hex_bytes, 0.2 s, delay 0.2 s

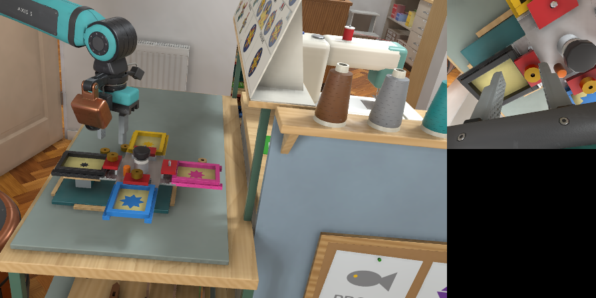R -205 475 924, 0 100 0, 96 0 -30, 43. Camera 620, 5 46 89, 99 -11 0

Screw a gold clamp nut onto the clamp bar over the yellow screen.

90D80089B7EE7FE2A09B3
